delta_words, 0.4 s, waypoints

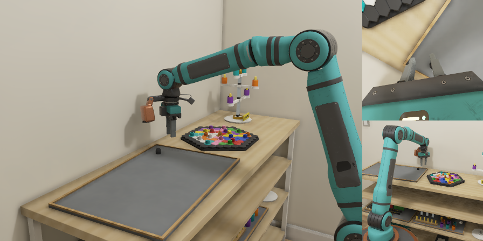R -40 429 1386, 0 100 0, 38 0 -93, 36. Camera 511, 0 26 97, 100 0 0

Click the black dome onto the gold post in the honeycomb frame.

R left 48 down 6 near 42 ccw 12
